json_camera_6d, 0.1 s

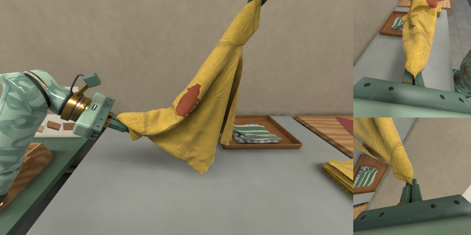R 153 -222 220, -20 2 98, -70 -70 -13, 3. L -131 33 347, 75 41 52, 7 73 -68, 3. Base. Head 0 34. Camera 1307, 0 -82 -57
{"right": {"position": [0.153, -0.222, 0.220], "rotation": [-0.680, 0.716, -0.156, -0.705, -0.698, -0.129], "gripper": 0.003}, "left": {"position": [-0.131, 0.033, 0.347], "rotation": [0.657, -0.548, -0.518, 0.073, 0.730, -0.680], "gripper": 0.003}, "base": [0.000, 0.000, 0.000], "head": [0.000, 0.600]}

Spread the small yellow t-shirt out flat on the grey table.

{"right": {"position": [0.169, -0.210, 0.232], "rotation": [-0.746, 0.654, -0.127, -0.655, -0.755, -0.040], "gripper": 0.002}, "left": {"position": [-0.146, 0.013, 0.342], "rotation": [0.700, -0.509, -0.501, 0.102, 0.766, -0.635], "gripper": 0.001}, "base": [0.000, 0.000, 0.000], "head": [-0.001, 0.601]}
